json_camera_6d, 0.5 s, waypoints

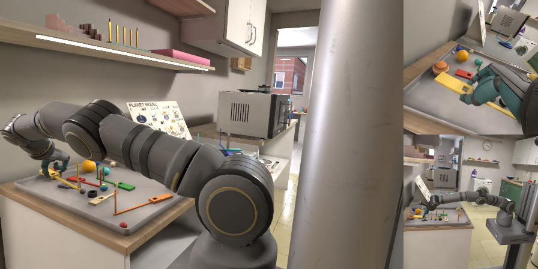R -465 122 768, -40 82 42, 59 -12 80, 13, tips 13 21 105, 13 57 105, 5 37 55. Base. Camera 348, 5 -98 -18
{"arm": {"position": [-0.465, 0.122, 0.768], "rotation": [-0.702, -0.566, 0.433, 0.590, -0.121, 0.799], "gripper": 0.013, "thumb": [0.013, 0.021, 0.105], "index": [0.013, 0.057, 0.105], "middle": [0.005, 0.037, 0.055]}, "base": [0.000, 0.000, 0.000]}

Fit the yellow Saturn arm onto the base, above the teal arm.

{"arm": {"position": [-0.336, 0.077, 0.830], "rotation": [-0.545, -0.586, 0.599, 0.774, -0.078, 0.629], "gripper": 0.000, "thumb": [0.013, 0.030, 0.103], "index": [0.014, 0.050, 0.104], "middle": [0.005, 0.038, 0.053]}, "base": [0.000, 0.000, 0.000]}
